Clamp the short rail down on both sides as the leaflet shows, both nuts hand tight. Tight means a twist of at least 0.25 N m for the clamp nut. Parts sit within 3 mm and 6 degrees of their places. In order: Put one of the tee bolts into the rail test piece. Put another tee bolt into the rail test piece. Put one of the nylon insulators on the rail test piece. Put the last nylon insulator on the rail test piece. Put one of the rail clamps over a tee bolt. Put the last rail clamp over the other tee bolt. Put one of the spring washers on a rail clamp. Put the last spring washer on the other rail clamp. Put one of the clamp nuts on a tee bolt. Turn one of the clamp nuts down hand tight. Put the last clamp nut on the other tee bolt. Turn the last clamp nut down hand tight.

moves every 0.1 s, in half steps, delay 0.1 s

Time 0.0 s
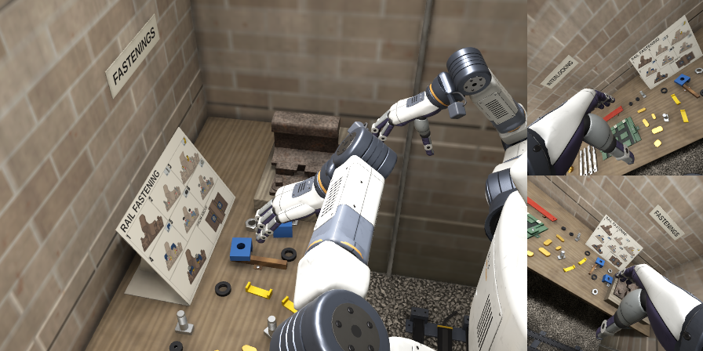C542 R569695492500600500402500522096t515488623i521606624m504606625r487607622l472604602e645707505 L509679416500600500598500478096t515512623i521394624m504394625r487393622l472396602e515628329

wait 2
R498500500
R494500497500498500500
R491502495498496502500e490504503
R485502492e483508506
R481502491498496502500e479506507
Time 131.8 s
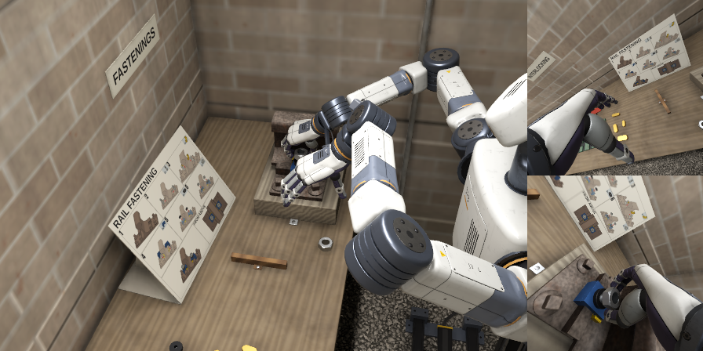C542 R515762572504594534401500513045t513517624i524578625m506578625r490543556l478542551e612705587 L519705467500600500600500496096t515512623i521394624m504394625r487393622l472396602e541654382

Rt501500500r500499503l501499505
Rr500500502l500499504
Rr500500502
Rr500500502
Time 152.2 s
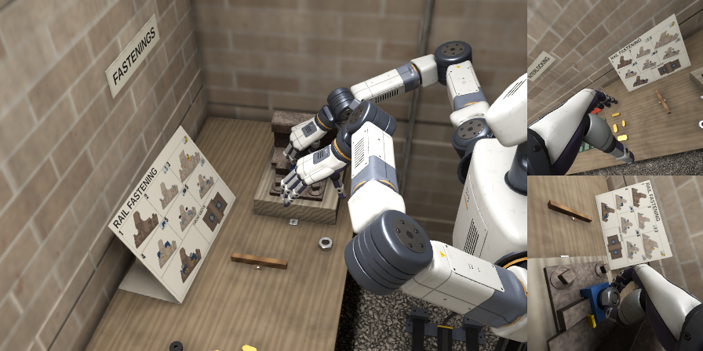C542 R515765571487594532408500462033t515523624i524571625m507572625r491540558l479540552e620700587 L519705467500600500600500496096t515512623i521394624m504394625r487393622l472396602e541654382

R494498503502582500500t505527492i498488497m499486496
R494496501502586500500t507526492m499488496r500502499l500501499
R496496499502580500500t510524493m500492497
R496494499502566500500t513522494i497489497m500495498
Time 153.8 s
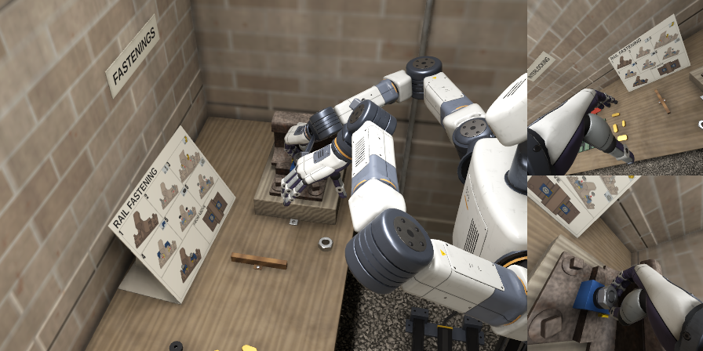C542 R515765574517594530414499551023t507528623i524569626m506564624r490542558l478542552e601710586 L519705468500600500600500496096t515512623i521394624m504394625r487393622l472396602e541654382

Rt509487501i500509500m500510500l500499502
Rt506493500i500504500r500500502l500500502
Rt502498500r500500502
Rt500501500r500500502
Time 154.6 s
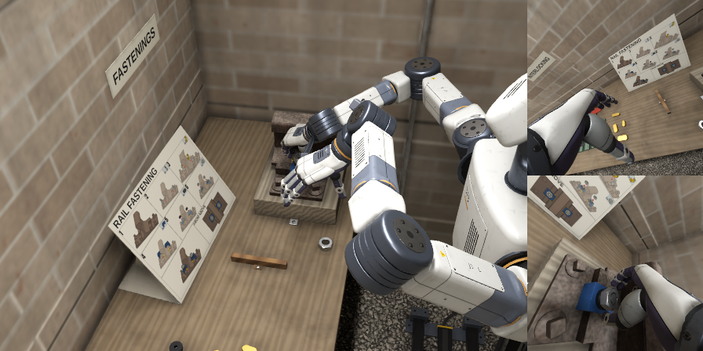C542 R514765572517594530414500550052t516513624i524580626m506580625r490540565l479540559e600710586 L519705467500600500600500496096t515512623i521394624m504394625r487393622l472396602e541654382

hold
R500500500500496500500
R500500498500482500500
R502500498500462500500
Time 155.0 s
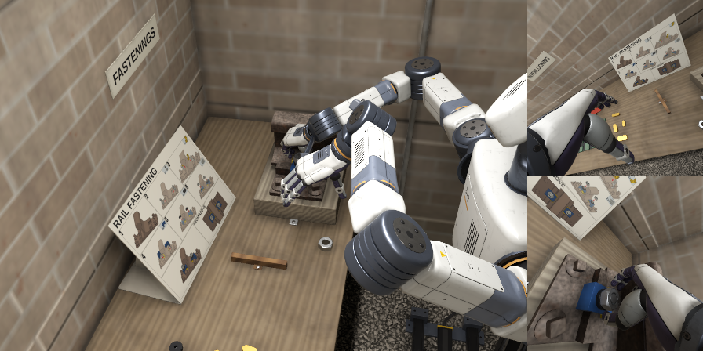C542 R514765572516594530412500548052t515513624i524580626m506580625r490540566l479539560e600710586 L519705467500600500600500496096t515512623i521394624m504394625r487393622l472396602e541654382

R504500499500436500500
R506500499498416500500
R508500497498410500500
R506498499498414500500t500506500i500494500m500494500
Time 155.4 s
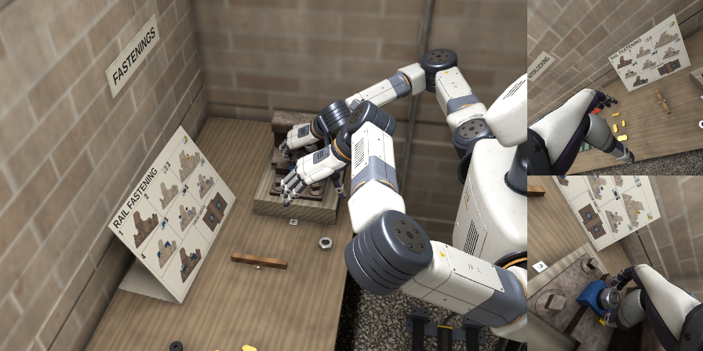C542 R514765572504594534401500510052t515513624i524580626m506580625r490540566l479539560e611705587 L519705467500600500600500496096t515512623i521394624m504394625r487393622l472396602e541654382

R504498499498430500500t500512500i500488500m500488500
R502498500498446502500t500512500i500488500m500488500
R500500500498468502500t500501500i500500499m500500499
Rt501510497i499497498m500497497r500500498l500501498
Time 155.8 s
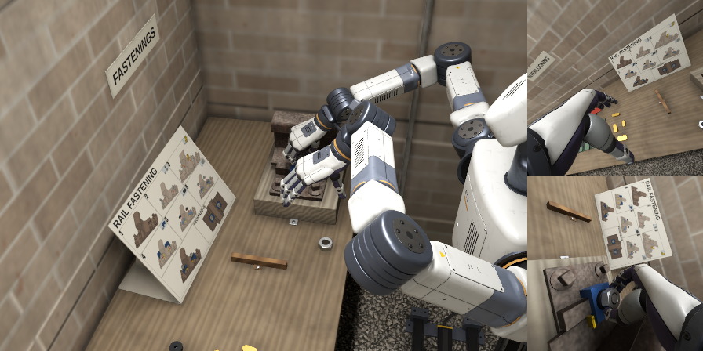C542 R514765571486594531410500457036t515521625i524572626m506572626r490540566l479539560e620701587 L519705467500600500600500496096t515512623i521394624m504394625r487393622l472396602e541654382

R502500500500498500500t501524493i498490497m500492496r500500497l501500497
Rt502530490i498486497m500487496r500500497l501500497
Rt502527491r500500497l501501497
Rt502530490i499482496m499484496r500500497l501500497
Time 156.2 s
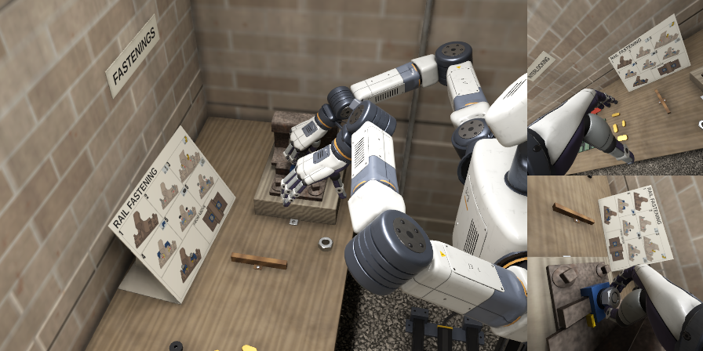C542 R515765571485594530411500455033t515524624i523572625m506572624r490540563l479539557e620700587 L519705467500600500600500496096t515512623i521394624m504394625r487393622l472396602e541654382

Rr500500497l500500498
Rm499484495r500500497l500500498
R499500504t502531489l500500498
R501500506500504500500m500485495r500501497l500501498
R501500504500518500500
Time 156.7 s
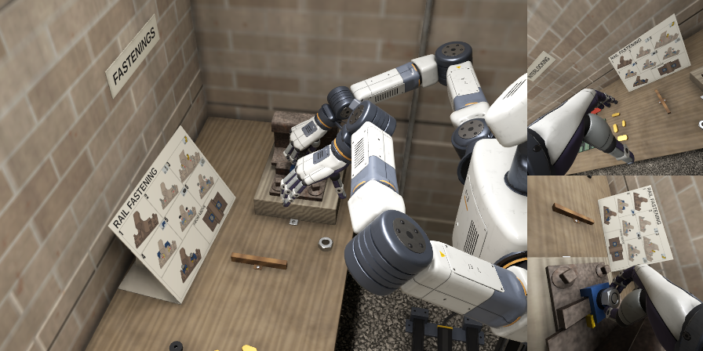C542 R515765571485594530411500455033t515523624i524571625m506571625r490540559l479540554e620700587 L519705467500600500600500496096t515512623i521394624m504394625r487393622l472396602e541654382

R499500504500536498500t502530490i498484496m500486495l500501499
R497500504502560498500t503529490r499501499l500501499
R495500503502578500500t505528491i498486496
R495498507502586500500t508527492i498488497m498485496r500501499l500501499
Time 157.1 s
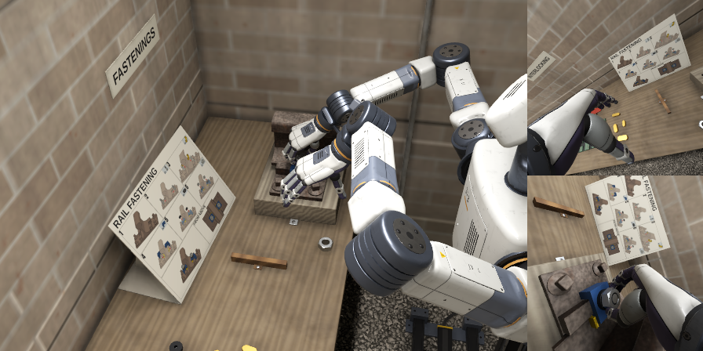C542 R515765571490594532404500470033t512523624i524570625m507572625r490541557l479541552e618702587 L519705467500600500600500496096t515512623i521394624m504394625r487393622l472396602e541654382

R495496503502588500500t509525493m499489497r500502499
R496496501502574500500t512523493i497489497m499493498
R498494500502558500500t515520495i496489498m500495499
R497494494502540500500t516518495i496488497m500497499
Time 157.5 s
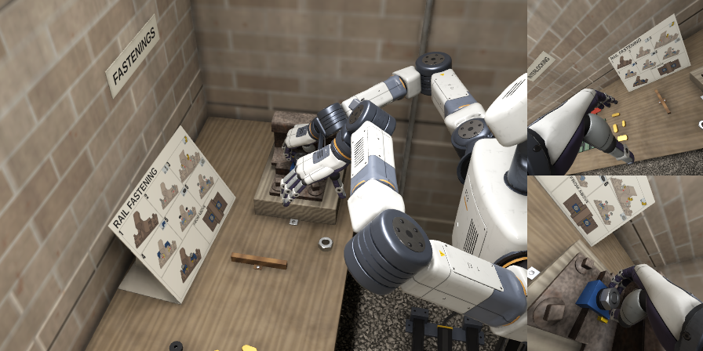C542 R514766573511594532405500532028t506525623i526571625m506567624r490543556l478542551e607708587 L519705468500600500600500496096t515512623i521394624m504394625r487393622l472396602e541654382

R493494489502524500500t514516496
R492494487500512498500t514514496m500501500
Rt514512497i499491498m500499500e484498498
R492494485500502500500t515516496i499488498m500496499
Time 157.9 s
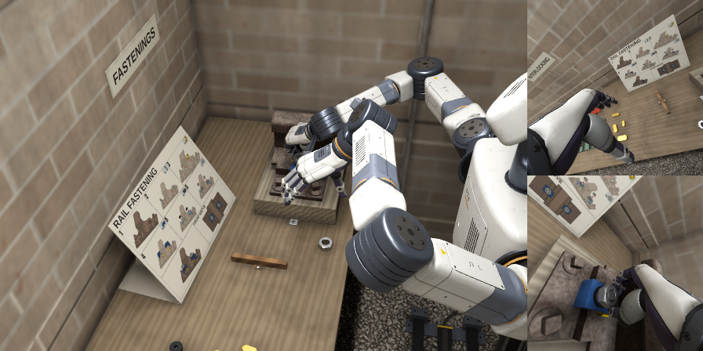C542 R515766574517594530413500550024t509528623i523570625m506564623r490543556l478542551e602711586 L520705468500600500600500496096t515512623i521394624m504394625r487393622l472396602e541654382

R492496485i499487498m500495499
Rt507516496i499488498
Rt507514497i499489498
Rt507505499i499496499m500504501r500499502l501499502
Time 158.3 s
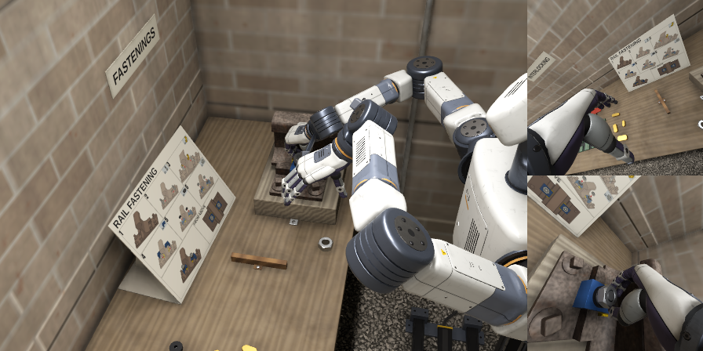C542 R515765574517594530414500551021t509529623i524569626m506562623r490543556l478542551e601710586 L520705468500600500600500496096t515512623i521394624m504394625r487393622l472396602e541654382

Rt507492501i500505499m500514502r500499505l501498505
Rt507485501i500510499m500517502r500498509l501497506
Rt508484502i500511500m500514502r500498507l500499506
Rt509489501i500507500m500507500
